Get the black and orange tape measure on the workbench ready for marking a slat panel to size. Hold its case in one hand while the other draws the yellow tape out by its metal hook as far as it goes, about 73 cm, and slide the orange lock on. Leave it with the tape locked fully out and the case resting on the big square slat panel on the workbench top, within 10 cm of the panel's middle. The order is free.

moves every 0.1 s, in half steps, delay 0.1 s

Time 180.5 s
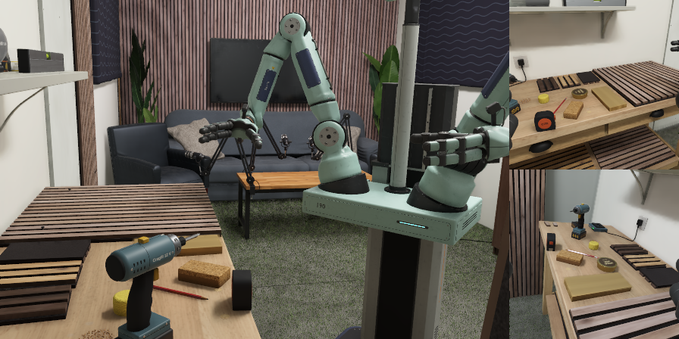C512 R482555631476514404403488522152t500408677i515590678m485590678e535464697 L593539514402510518518497598152t500592677i515409678m485409678e682470562

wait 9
R500500498
R500504484502500500500t500504500i500497500m500497500 Lt500496500i500504500m500504500
R500508468506498498500t500507500i500493500m500493500 Lt500493500i500508500m500508500
R498510448510498498500t500509500i500490500m500490500 Lt500490500i500510500m500510500
R496512430514498498500t500510500i500490500m500490500 Lt500490500i500510500m500510500
R500520410518496498500t500509500i500490500m500490500 Lt500491500i500510500m500510500
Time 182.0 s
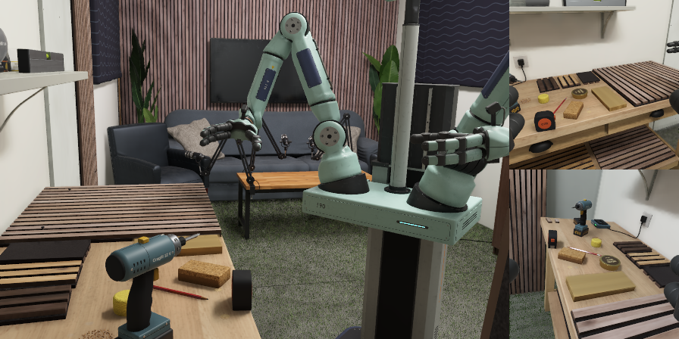C512 R482556625478518404403488520144t500416677i515582679m485582679e536464696 L593539514402510518518497598144t500584677i515418678m485418678e682470562

R502524394520496496500t500507499i500490499m500490499 Lt500493500i500510500m500510500
R502526382522498496500t500506499i500490499m500490499 Lt500494500i500510500m500510500
R502526376524498496500t500506500i500490500m500490500 Lt500494500i500510500m500510500
R504526376526496496500t500507500i500490500m500490500 Lt500493500i500511500m500511500
R506526376526496496500t500508500i500489500m500489500 Lt500493500i500511500m500511500
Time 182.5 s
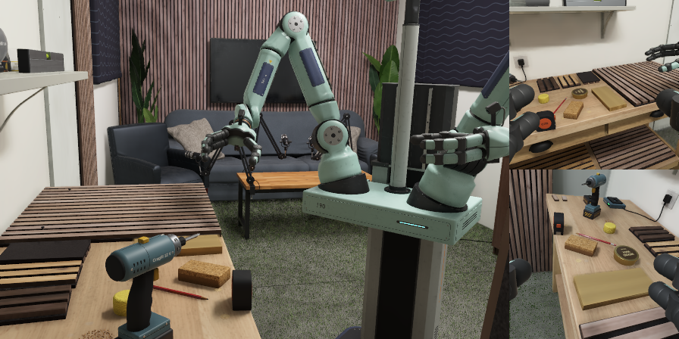C512 R482563596482535408402488515116t500428677i515566678m485566678e531465692 L593539514402510518518497598116t500572677i515434678m485434678e682470562

R506528374526496496500t500508500i500489500m500489500 Lt500492500i500511500m500511500
R508528374526496496500t500508500i500489500m500489500 Lt500492500i500511500m500511500
R508528374524496496500t500509500i500489500m500489500 Lt500491499i500511497m500511497
R510528376524496496500t500509500i500489500m500489500 Lt500491500i500511492m500511492
R510528378526496496500t500509500i500495500m500495500 Lt500491499i500511487m500511487
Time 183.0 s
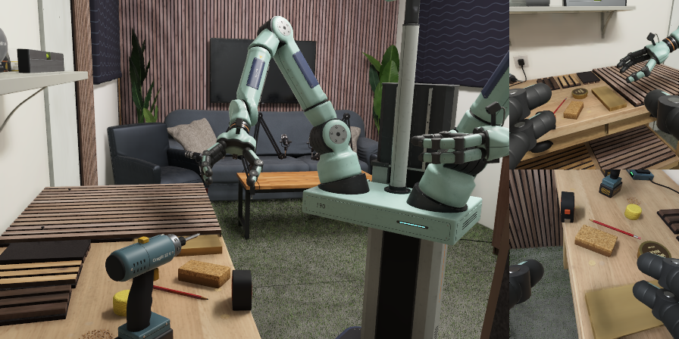C512 R483571564488556418401490507087t500440677i515549678m485549678e515471680 L593539514402510518517497598086t500560677i515451678m485451678e682470562

R510526378526496496500t500509500i500495500m500495500e430556418 Lt500491500i500510485m500510485
R510526380524498496500t500509500e434564410 Lt500490495i500510490m500510490
R516528380524496496500t500502500e446568396 Lt500490490i500510495m500510495
R512528382524496496500t500501500i500499500m500499500e460570388 Lt500490486i500510499m500510499
R514526388522496496500t500503500 Lt500490487i500505500m500505500
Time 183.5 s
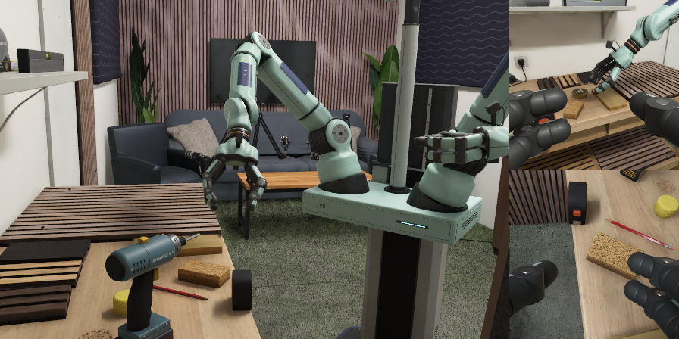C512 R486580532494573432400493501066t500453677i515542678m485542678e497487657 L593539514402510518517497598052t500544672i515469660m485469660e682470562

R516526396522496496500t500505500i500496500m500496500 Lt500490492i500505500m500505500
R516524404520496498500t500514498i500490499m500490499 Lt500492497i500504500m500504500
R514524408518498498500t500502500i500501500m500501500 Lt500494499
R514522416516498498500 Lt500495500
R514520426514498498500 Lt500494500
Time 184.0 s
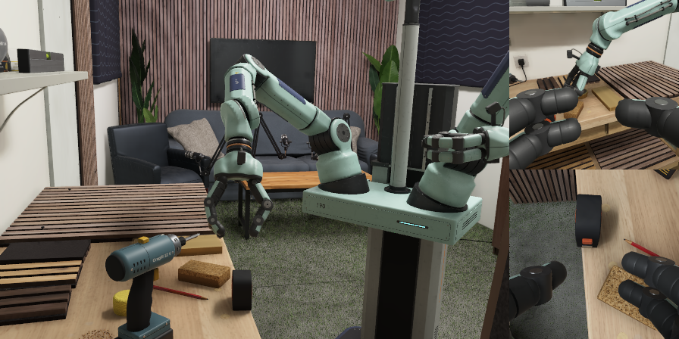C512 R490587505500586448400498496052t500462676i515536678m485536678e495506627 L593539514402510518517497598029t500529659i515477660m485477660e682470562

R512516438512498500500 Lt500498499i500501499m500501499
R510512450510498500500e526556434 Lt500501500i500500499m500500499
R506508470e512542458 Lt500499500i500499500m500499500
R500504490502500500500e504518486 Li500499501m500499501
hold
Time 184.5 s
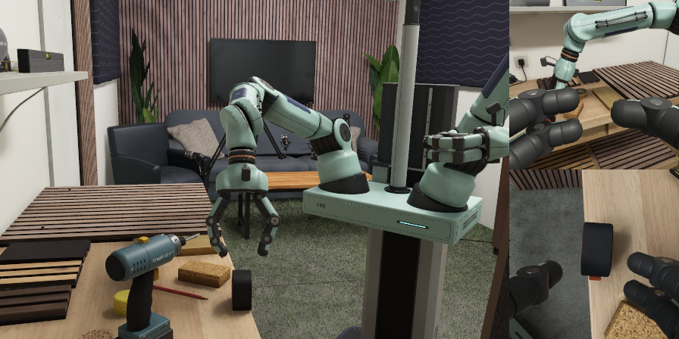C512 R494591490503591458400500494062t500457677i515541678m485541678e501521608 L593539514402510518517497598025t500526658i515478659m485478659e682470562

R500498500
hold
Rt500501500i500499500m500499500
R500512496t500503500i500496500m500496500
R500528488t500505499
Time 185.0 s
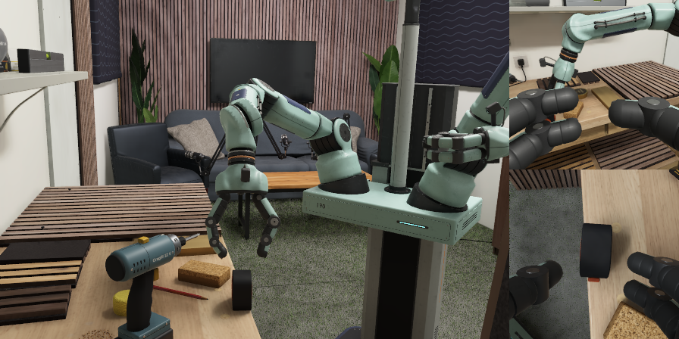C512 R493591490502591458400500494061t500458677i515541678m485541678e501521608 L593539514402510518518497598024t500524658i515477660m485477660e682470562

R500544480t500501500i500499500m500499500
R498552474500502500500t500501500i500499500m500499500
R500548478
R500536482
R500524488
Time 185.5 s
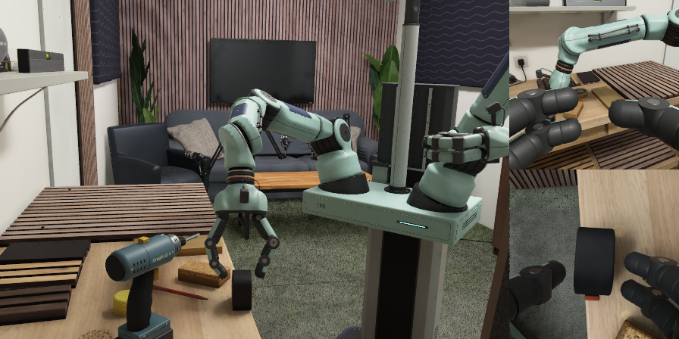C512 R493602485503591458400500495055t500461676i515538678m485538678e503530602 L593539514402510518518497598024t500524658i515477660m485477660e682470562

R500518490
R500512494
hold
hold
hold
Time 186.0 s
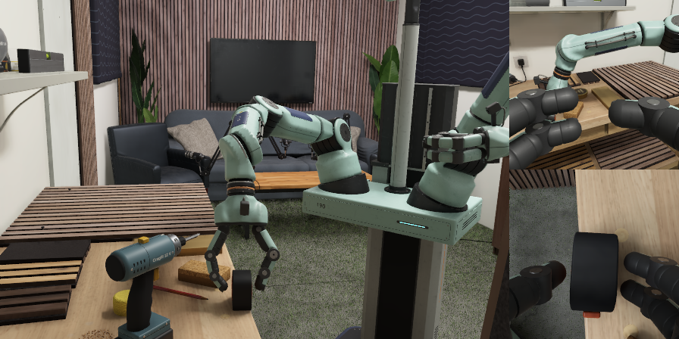C512 R493606483502591458400500495055t500461676i515538678m485538678e504533600 L593539514402510518518497598024t500524658i515477660m485477660e682470562

hold
Rt500502500i500497500m500497500
Rt500505500i500495500m500495500
Ri500495500m500495500
Rt500505500i500495500m500495500
Rt500505500i500495500m500495500
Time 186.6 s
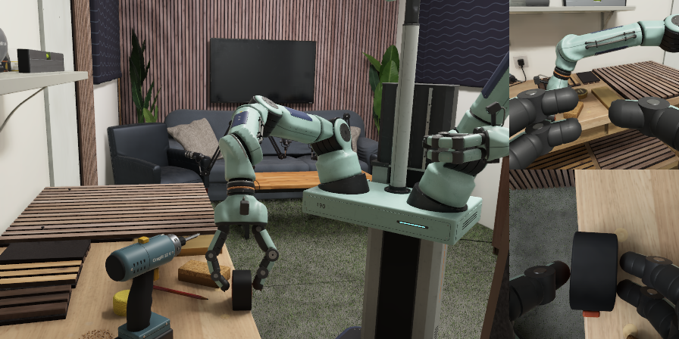C512 R493606483502591458400500495046t500465676i515533678m485533678e504533600 L593539514402510518518497598024t500524658i515477660m485477660e682470562

Rt500505500i500495500m500495500
Rt500505500i500495500m500495500
Rt500499500i500495500m500495500
Rt500501500i500499500m500499500
Rt500513496i500491497m500491497
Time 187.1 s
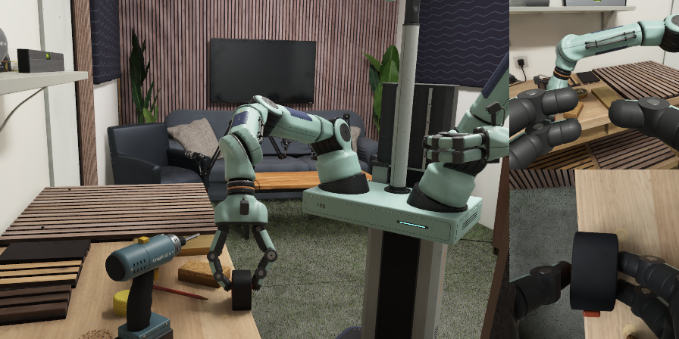C512 R493606483502591458400500495036t500469677i515527678m485527678e504533600 L593539514402510518518497598024t500524658i515477660m485477660e682470562

Rt500525491i500484494m500484494
Rt500529488i500479493m500479493
R500496500m500479493
R500486500t500528489i500479493
R500470500m500478493
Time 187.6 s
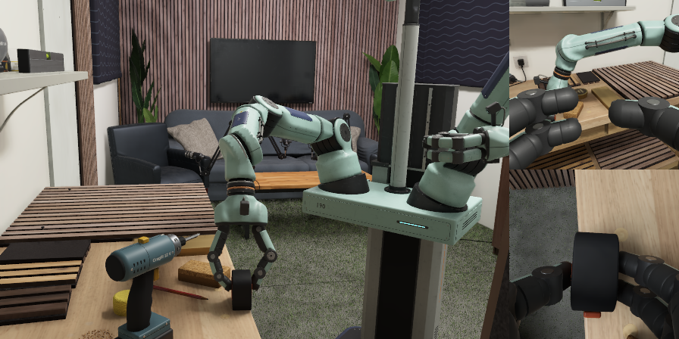C512 R493606483502591458400500495032t500472676i515527678m485527678e504533600 L593539514402510518518497598024t500524658i515477660m485477660e682470562

R500452502498502500500
R498446508500508500500
R494456522500524500500
R490472536500538500500
R486488546500548500500
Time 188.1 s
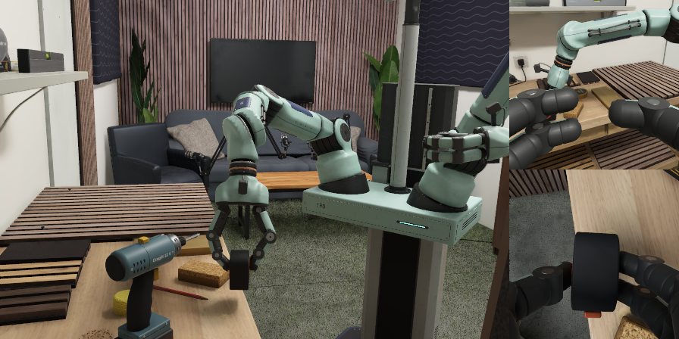C512 R492596486497591458400500507032t500473676i515527678m485527678e505526602 L593539514402510518518497598024t500524658i515477660m485477660e682470562

R484496548500552500500
R484498548500552500500e522438516
R484498546502552500500e532444510
R486496546502552500500
R486498546500554500500
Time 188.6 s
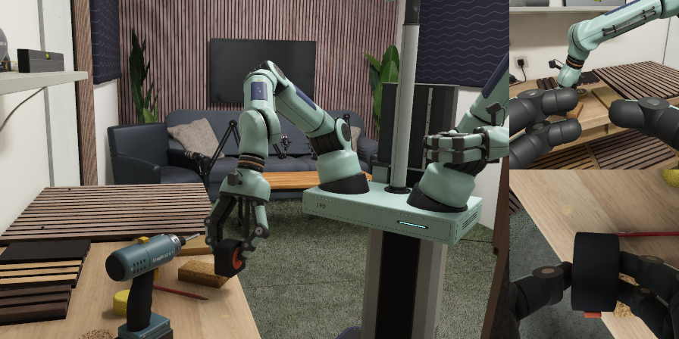C512 R487595499478590464414500552032t500473676i515527678m485527678e508509609 L593539514402510518518497598024t500524658i515477660m485477660e682470562

R484498546500554500500
R484498546502552500500
R482498546502552500500
R484500546502554500500
R484498546500554500500
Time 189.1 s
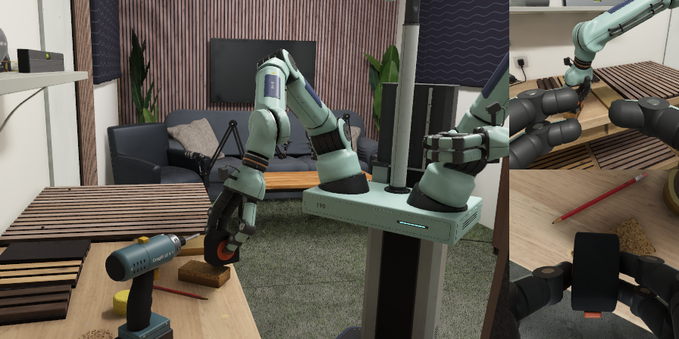C512 R483595511464591478449500586032t500473676i515527678m485527678e516500609 L593539514402510518518497598024t500524658i515477660m485477660e682470562

R484498544500552500500
R482498546502552500500
R482500544502552500500
R482498544502554500500
R482498544502552500500e496514492
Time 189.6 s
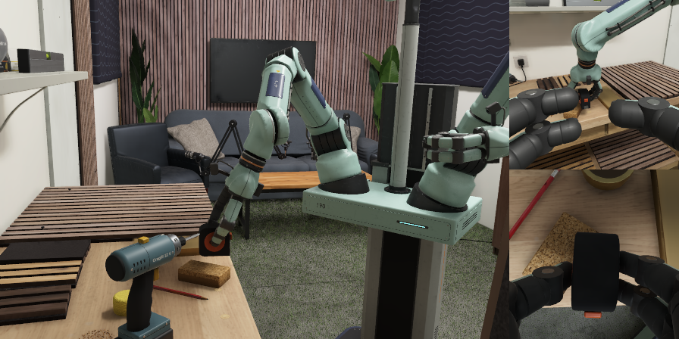C512 R478595524458591497495501600032t500473676i515527678m485527678e522498607 L593539514402510518518497598024t500524658i515477660m485477660e682470562

R482500542500550500500e478520498
R482512538500544500500e470526500
R488532526502530500500e476528494
R494548514502516500500e484528488
R500546506
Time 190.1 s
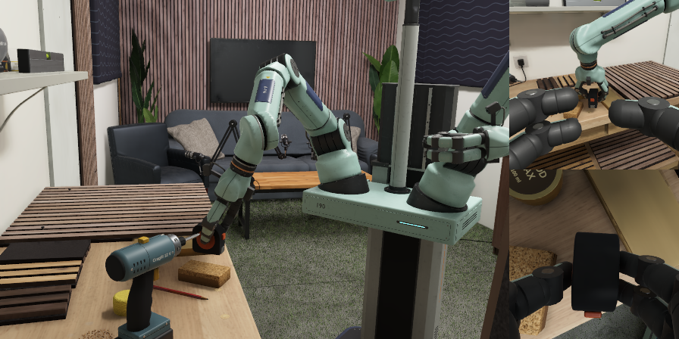C512 R474599533460591513532500595032t500473676i515527678m485527678e517503606 L593539514402510518518497598024t500524658i515477660m485477660e682470562

R500534502500502500500
R500518500
R500510500
hold
hold
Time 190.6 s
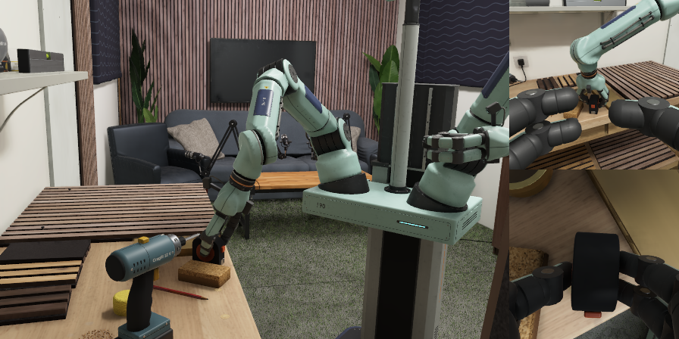C512 R474606534460591514534500594032t500473676i515527678m485527678e516507604 L593539514402510518518497598024t500524658i515477660m485477660e682470562

hold
R500502500t500524491i500480493m500479493
Rt500511496i500491497m500491497
R502500500t500499500i500500501m500500501
Ri500501500m500501500
Ri500501500
Rt500501500i500501500m500501500
Rt500499500i500502500m500502500
Rt500495500i500506500m500507500
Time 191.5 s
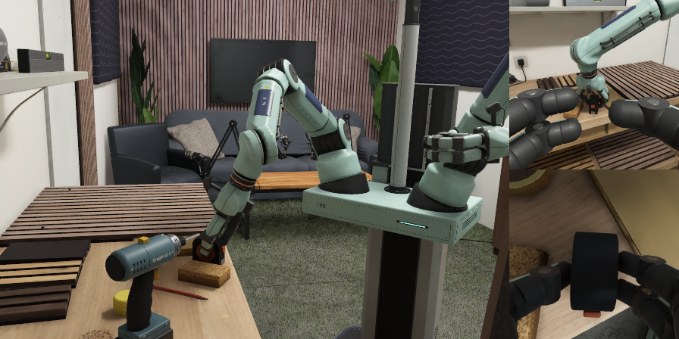C512 R474606534460591514534500594036t500470676i515529678m485529678e516507604 L593539514402510518518497598024t500524658i515477660m485477660e682470562

Rt500490500i500509500m500510500
Rt500488500i500511500m500511500
Rt500488500i500511500m500510500
Rt500489500i500511500m500510500
Rt500489500i500511500m500511500
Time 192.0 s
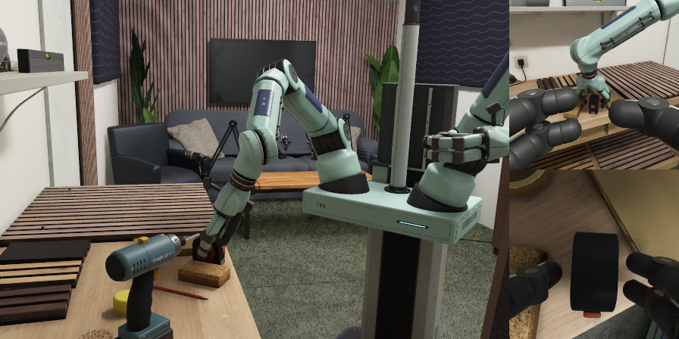C512 R474606534460591514534500594064t500455676i515542678m485542678e516507604 L593539514402510518518497598024t500524658i515477660m485477660e682470562

Rt500489500i500512500m500512500
Rt500489500i500512500m500512500
Rt500491501i500510500m500510500
Rt500495500
hold
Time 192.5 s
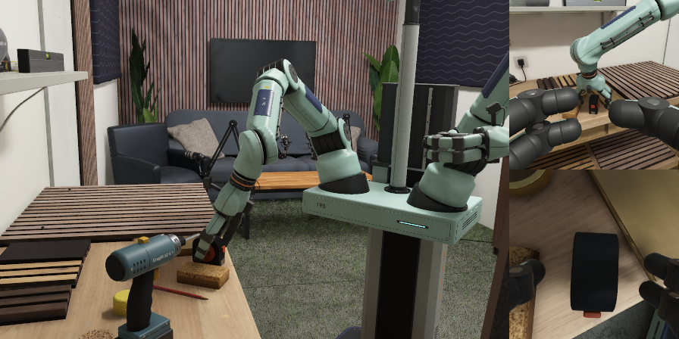C512 R474606534460591514534500594097t500439677i515559678m485559679e516507604 L593539514402510518518497598024t500524658i515477660m485477660e682470562

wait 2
R500498500
R504490500
R510476496
R520456494
R526440490
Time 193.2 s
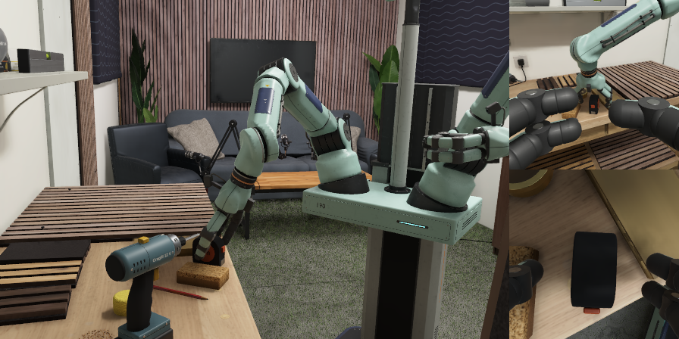C512 R475604534460591514534500594099t500439676i515560678m485560678e517506604 L593539514402510518518497598024t500524658i515477660m485477660e682470562

R522442496498486500500
R512458504496468498500
R500478512496456496500
R492490514496450494500
R490496514494446494500
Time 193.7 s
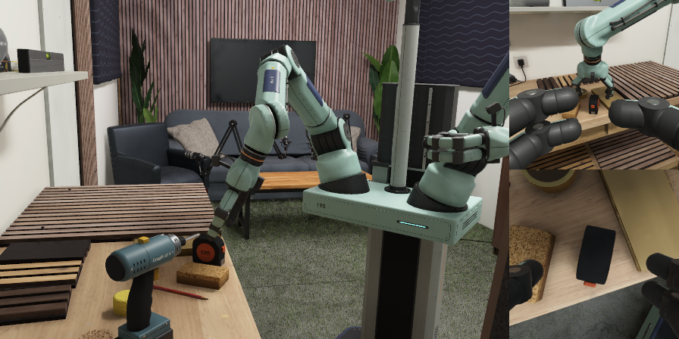C512 R479592533460591504514502599099t500438676i515560678m485560678e517496612 L593539514402510518518497598024t500524658i515477660m485477660e682470561

R490496516494444494500
R490496516494446494500
R488496516494446494500
R488496516494446494500
R488496516492446494500
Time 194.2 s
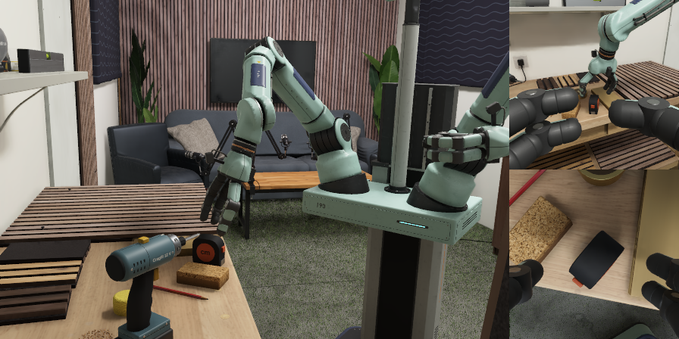C512 R477591536468593481465507593100t500438676i515560678m485561678e506491630 L593539514402510518518497598024t500524658i515477660m485477660e682470561

R488498514492444494500
R486498514494444494500
R486498514494446494500
R488498514494448494500
R488498512494454494500
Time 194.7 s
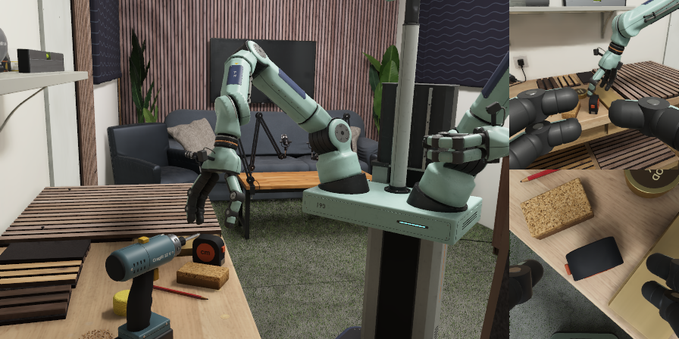C512 R474590540486592464425514564100t500438676i515560678m485561678e494494647 L593539514402510518518497598024t500524658i515477660m485477660e682470562

R490498510496460496500
R492500506498468496500
R496500504498476496500
R496500504498486498500
R498500502
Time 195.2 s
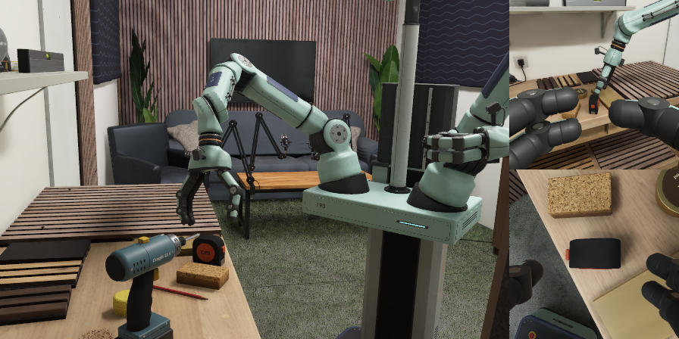C512 R472590542503591459408519535100t500438676i515560678m485561678e484504655 L593539514402510518518497598024t500524658i515477660m485477660e682470562

hold
R502500500500500500500
R500500500t500503500
R500510494t500506500i500497500m500497500
R502528486t500505500i500496500m500496500
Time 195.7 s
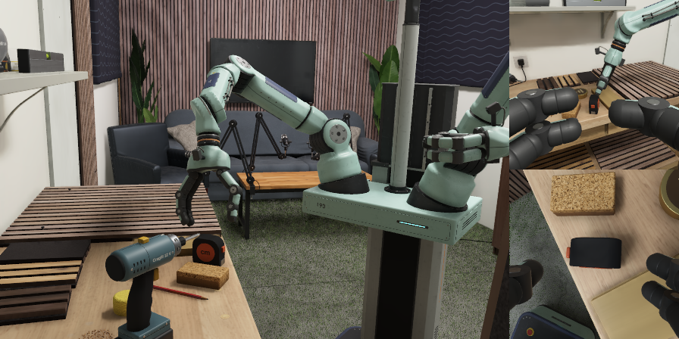C512 R472590542504591459407519533099t500439676i515560678m485561678e484504656 L593539514402510518518497598024t500524658i515477660m485477660e682470562

R504544480i500496500
R504552478t500497500i500500499m500501500
R502548480t500505500i500494500m500494500
R502538484t500499500i500498500m500498500
R502526488t500501500i500497500
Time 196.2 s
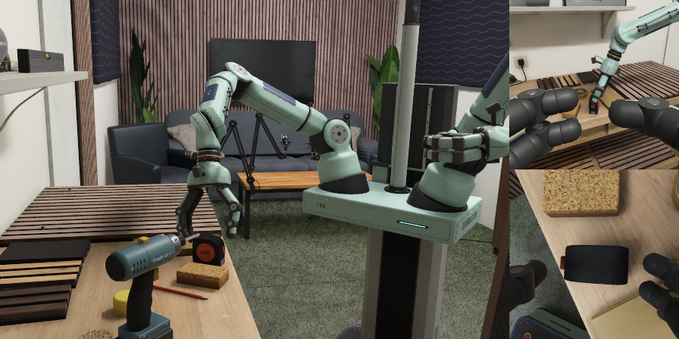C512 R472601537504591459407519533091t500443677i515556678m485557678e482511650 L593539514402510518518497598024t500524658i515477660m485477660e682470562

R500518492i500501500m500500499
R500510494
Ri500501500
hold
hold
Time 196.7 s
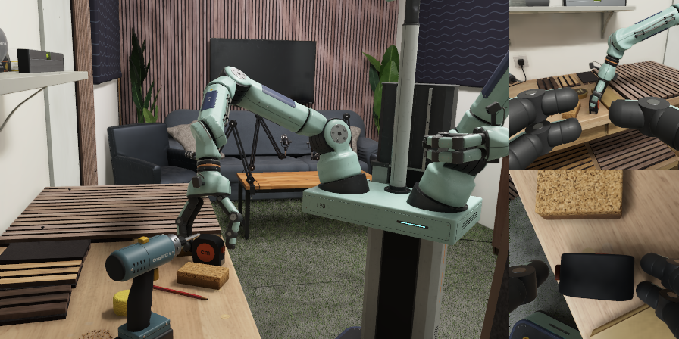C512 R473605535504591459407519533088t500444677i515555678m485554678e481513647 L593539514402510518518497598024t500524658i515477660m485477660e682470562

Rt500502500i500498500m500497500
Rt500505500i500495500m500494500
Rt500505500
Rt500505500i500495500m500495500
Rt500505500i500495500m500495500
Rt500505500i500495500m500500501
Rt500499500i500495500
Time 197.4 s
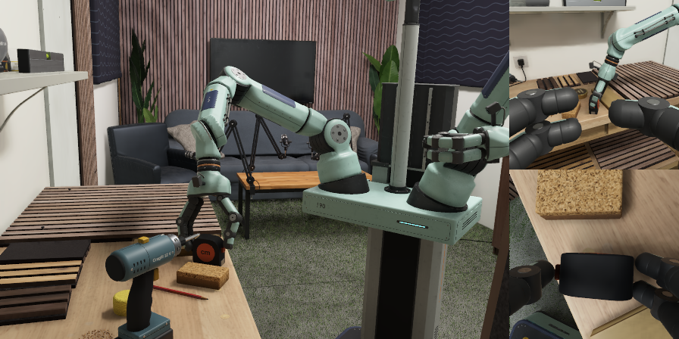C512 R473605535504591459407519533076t500450677i515548678m485549678e481513647 L593539514402510518518497598024t500524658i515477660m485477660e682470562

Rt500499500i500495500
Rt500508499i500494499m500493499
Rt500522497i500487498m500484498
Rt500532493i500479496m500477496
Rt500530493i500478496m500477496
R500496500t500530492i500475495m500474495 L496502502
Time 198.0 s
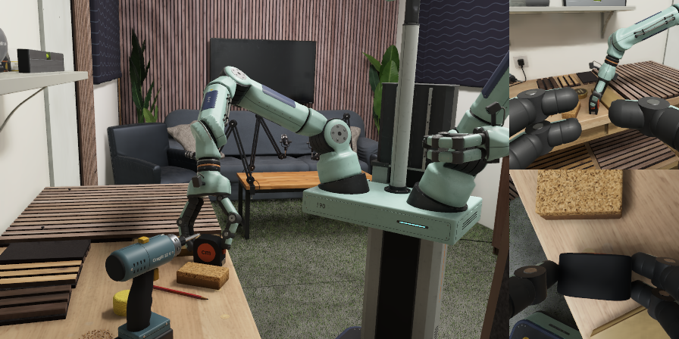C512 R473605535504591459407519533066t500456676i515543678m485546678e481513647 L593539514402510518518497598024t500524658i515477660m485477660e682470562

R500484500 L486510504502502500500
R500466502i500475495 L470520506504504500500
R500448510500502500500 L454530510506504500500
R498434524500506500500 L438542516508506500500
R494430548500512500500 L422552520510508498500
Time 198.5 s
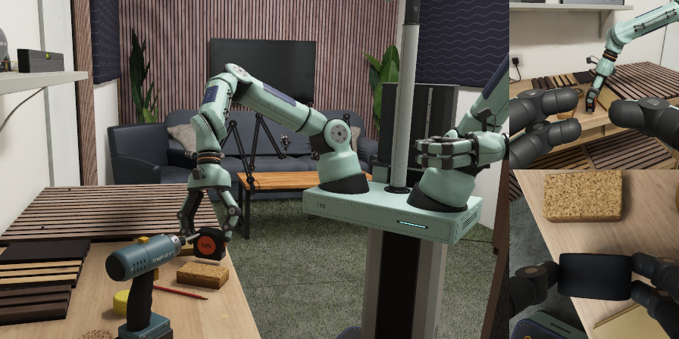C512 R473599536504591459408519533065t500456676i515543678m485545678e482510649 L587543515403509520520494598024t500524658i515477660m485477660e680472557

R492436566500516500500 L410562520510508498500
R492454572500518500500 L402566522510510498500
R494470564500516498500 L398568524512510498500
R496482548502512498500 L398570524512510498500
R496488532502508500500 L396570524512508498500
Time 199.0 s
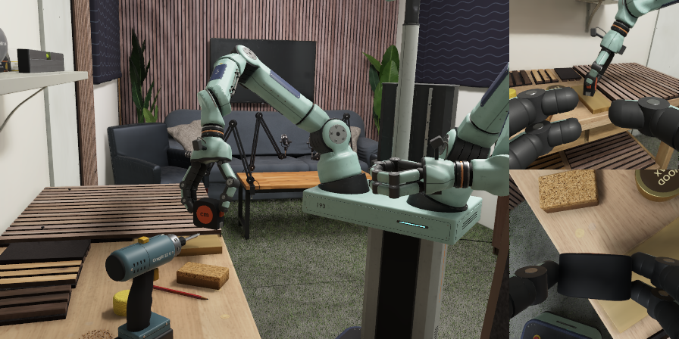C512 R471585552498591458413519545065t500456676i515543678m485545678e489495664 L563559521405508531529484594024t500524658i515477660m485477660e668483538

R498494516 L396570522512508498500
L396570522512510498500
L396570524512510498500
L396570524512508498500
R502498500 L396568524512508498500
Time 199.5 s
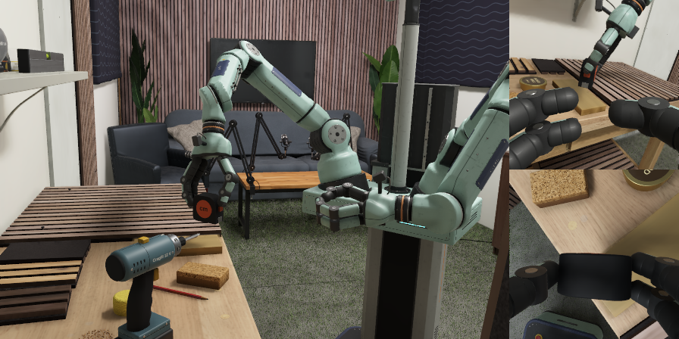C512 R470584556496591459415519549065t500456676i515543678m485545678e491492667 L536578528409504541538473588024t500524658i515477660m485477660e647503521

L394564526512508498500
L392556532510506500500
L390546540508504500500
L394534544504504498500
L402522544502502498500
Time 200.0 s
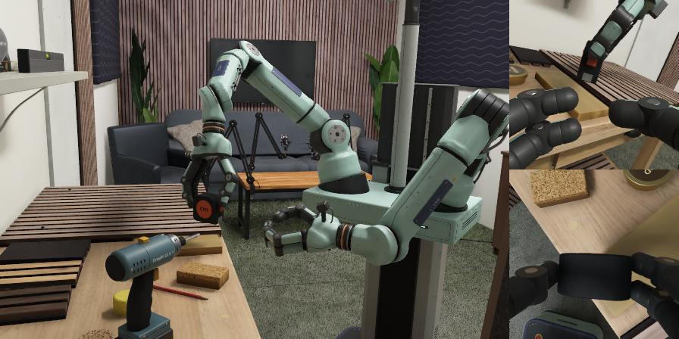C512 R470584556496591459415518549065t500456676i515543678m485545678e491492667 L507594536413500548545464582024t500524658i515477660m485477660e622525516

L416510540
L432504534502498500500
L450500524
R500498500 L468498516e474500516
L486498506
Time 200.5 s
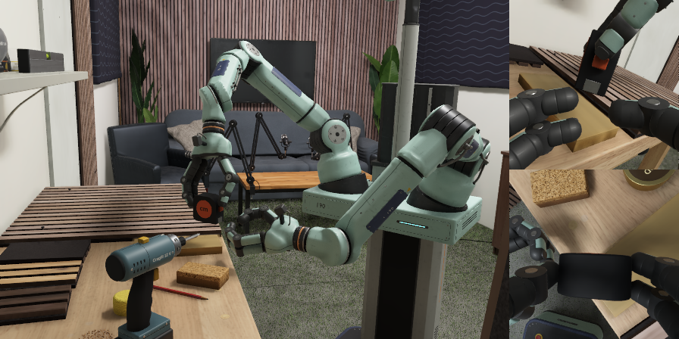C512 R470584556496591459415519549065t500456676i515543678m485545678e491492667 L487597547413500550546462580024t500524658i515477660m485477660e607533521

hold
hold
hold
L488498504
L476500510502500500500
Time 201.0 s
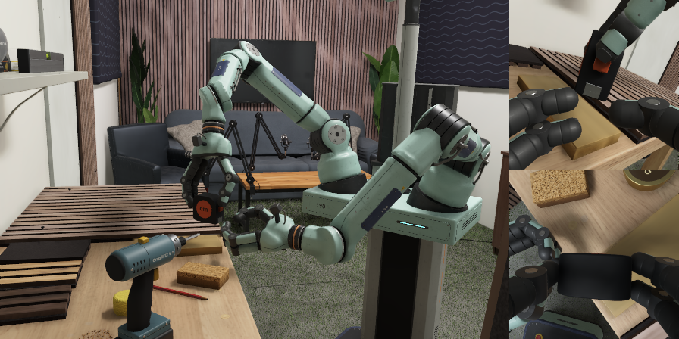C512 R470584556496591459415519549065t500456676i515543678m485545678e491493667 L485597547413500549546462580024t500524658i515477660m485477660e605532523

L472500514
L478500512
L484498508
L490500506
hold
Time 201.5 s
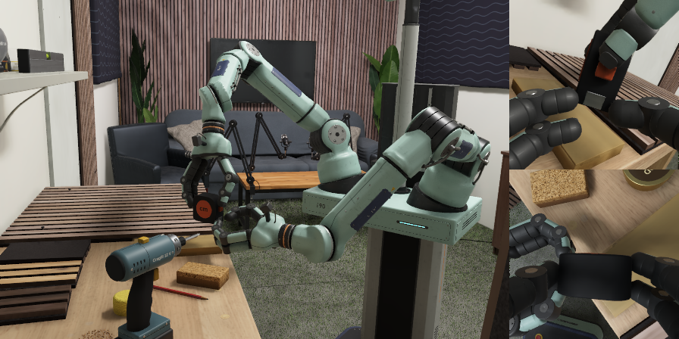C512 R470584556496591459415519549065t500456676i515543678m485545678e491493667 L479597550413499550546462580024t500524658i515477660m485477660e601534525

hold
hold
Lt500497500i500504500m500504500
Lt500495500i500505500m500506500
Li500505500
Lt500496500i500505500m500506499
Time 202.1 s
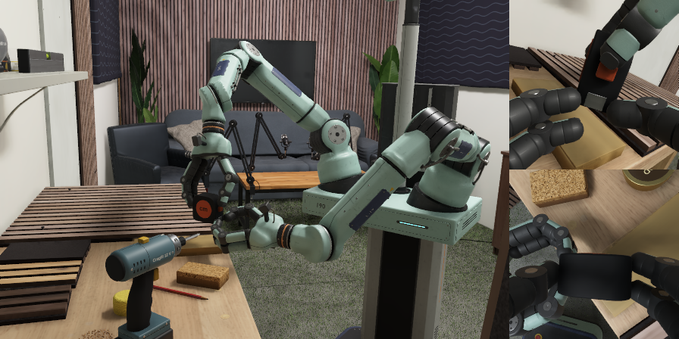C512 R470584556496591459415518549065t500456676i515543678m485545678e491492667 L478597550413499549546461580018t500521658i515481660m485480661e601534525

Li500505500m500506499
Lt500497500i500504500m500505500
Lt500502500i500499500m500505500
Li500499500m500505500
Lm500505500
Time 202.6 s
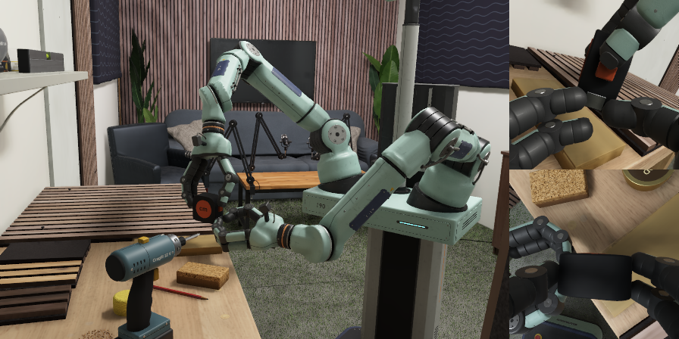C512 R470584556496591459415518549065t500456676i515543678m485545678e491492667 L479597550413499549546461580010t500519659i515484660m485488660e601534525

Lt500493497i500505498m500503498
Lt500486494i500510496m500507495
Lt500482490i500514492m500510492
L502498498i500515492m500508495
L506500494t500483489i500519491m500506497
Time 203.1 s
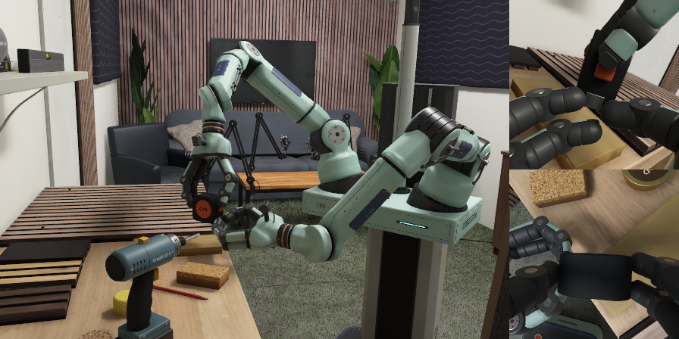C512 R470584556496591459415518549065t500457676i515543678m485545678e491492667 L479597551413499549546462580004t500517658i515483660m485498655e601534525

L512500492500502498500t500483489
L516500490500504498500t500482489i500521490m500503499
L516500488500508500500m500504499
L512500490502512500500
L508500490502514500500t500481487i500522488m500505498
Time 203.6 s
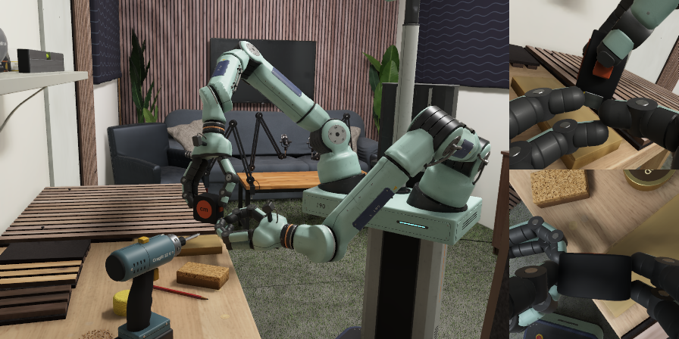C512 R471584555496591459415519549065t500456676i515543678m485545678e491492667 L481597549414500552548462579001t500515660i515483662m485502654e602534524

L508500492500516500500
L510500490500518500500t500481487i500520490m500505497
L510500490500518500500
L510500492500518502500
L510500494500516502500t500479485m500506497
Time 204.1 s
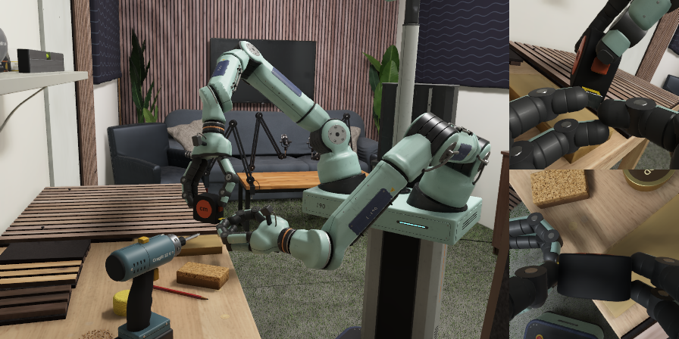C512 R470584555496591459415519549065t500456676i515543678m485545678e491492667 L484597547423500564559461571000t500515661i515486661m485502655e600538525

L508500494500514500500t500480485i500518491
L506500494500512498500
L506500496500510500500
L504500498500508500500
Li500517493m500505496
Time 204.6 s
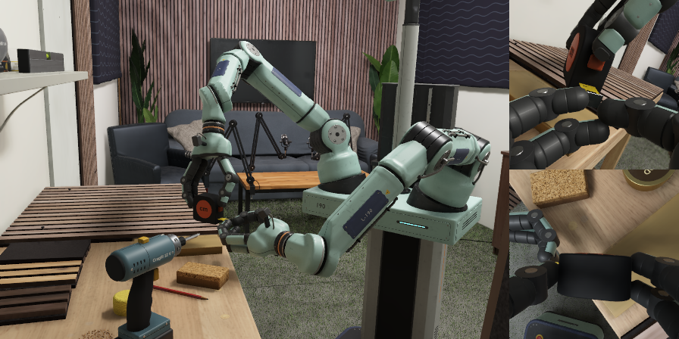C512 R470584556496591459415519549065t500456676i515543678m485545678e491492667 L485597546431500572567461564000t500514662i515486660m485503656e597543525

L502500500
L502500500500502502500
hold
hold
hold
